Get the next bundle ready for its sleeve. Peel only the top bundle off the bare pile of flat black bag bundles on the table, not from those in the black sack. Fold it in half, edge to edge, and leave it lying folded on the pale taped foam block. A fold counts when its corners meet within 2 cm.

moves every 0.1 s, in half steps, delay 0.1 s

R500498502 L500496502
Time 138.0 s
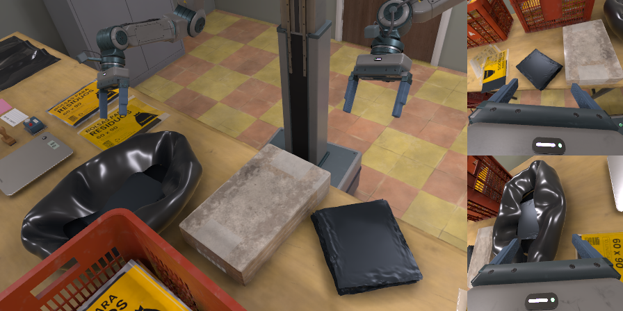C543 R391659472490571430425541552110e440646585 L557643426466565432430531565110e656566470

L498496501
L493494496497502503500
L483488484493504511500
L472480471487508518500
L461472458482512524500
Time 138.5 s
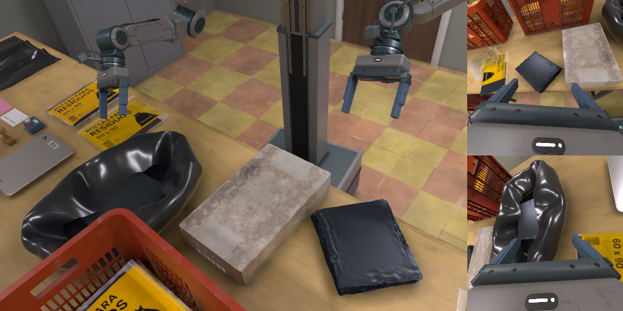C543 R391659472490571430425541552110e440646585 L556642424463563431430530565110e656567471

L453466449478518530500
L445462447475524533500
L440460448474530533500
L440464452474536531500
L442472461475540525500
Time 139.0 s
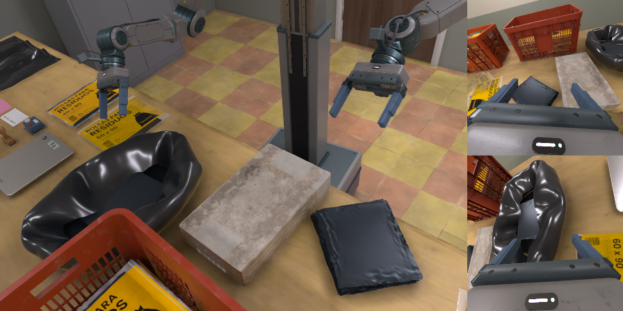C543 R391659472490571430425541552110e440646585 L545636413441541431434526571110e656573474

L445490470480544516500
L454510478486546507500
L463532483491546496500
L475556484497544487500
L485576484504538476500
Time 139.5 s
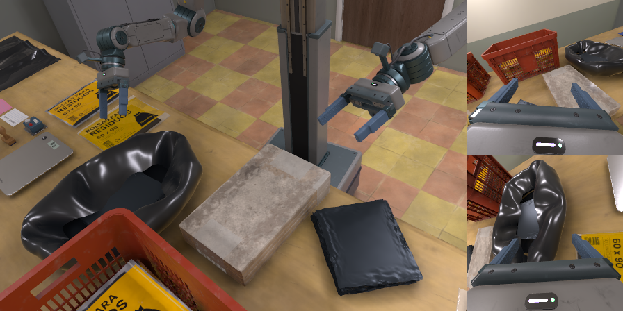C543 R391659472490571430425541552110e440646585 L535637407419529449458530585110e652589480

L497592485510532467500
L510602484515526463500
L523606483518518459500
L529602482520512460500
L532594485520508460500
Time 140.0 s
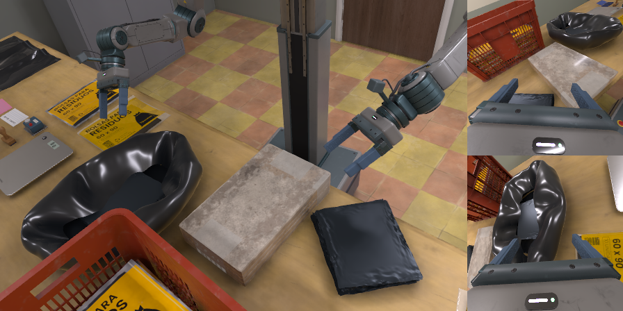C543 R391659472490571430425541552110e440646585 L536657403419551470483529594110e643606482

L532580487519504463500
L529564491516500469500
L522546493512498476500
L515528496508498483500
L509514498
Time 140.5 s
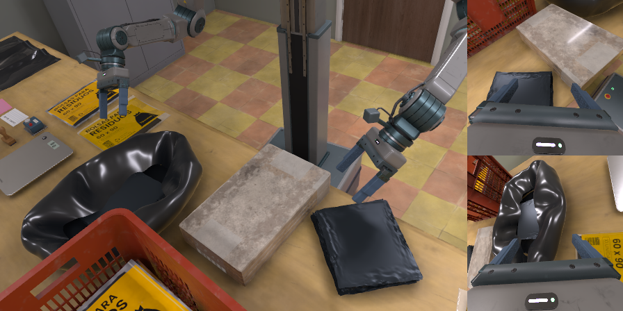C543 R391659472490571430425541552110e440646585 L542672400433571479491520597110e634615481

hold
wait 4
L499496504
L499494506
hold
hold
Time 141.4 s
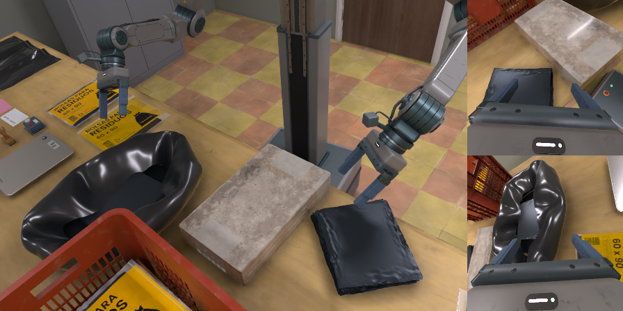C543 R391659472490571430425541552110e440646585 L542673400435573480491519598110e633616481

hold
L500508502500500500460
L500524502500500500460
L497546503500498500460
L497560503
